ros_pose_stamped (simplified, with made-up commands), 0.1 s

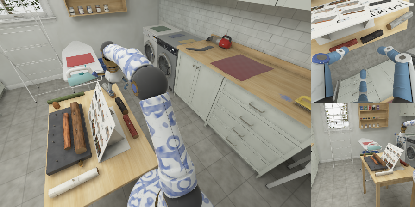R 668 24 305, 26 1 -96, 67 -72 18, 80, tips 0 -48 146, 42 24 147, -41 24 146. Base. Head -28 44. Camera 13 113 776, 64 -34 -69, -47 -88 0
pose: {position: {x: 0.6684, y: 0.0240, z: 0.3049}, orientation: {x: 0.920, y: 0.368, z: 0.125, w: 0.046}}
gripper: {position: 0.0797}
thumb: {thumb_x: 0.0000, thumb_y: -0.0478, thumb_z: 0.1464}
index: {index_x: 0.0416, index_y: 0.0238, index_z: 0.1466}
middle: {middle_x: -0.0413, middle_y: 0.0239, middle_z: 0.1464}
base: {forward: 0.0000, left: 0.0000, turn_left: 0.000}
head: {pan: -0.485, tilt: 0.765}

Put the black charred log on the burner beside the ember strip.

pose: {position: {x: 0.7185, y: 0.0083, z: 0.2749}, orientation: {x: 0.947, y: 0.277, z: 0.158, w: 0.042}}
gripper: {position: 0.0799}
thumb: {thumb_x: 0.0000, thumb_y: -0.0477, thumb_z: 0.1464}
index: {index_x: 0.0418, index_y: 0.0240, index_z: 0.1466}
middle: {middle_x: -0.0416, middle_y: 0.0242, middle_z: 0.1464}
base: {forward: 0.0000, left: -0.0001, turn_left: 0.000}
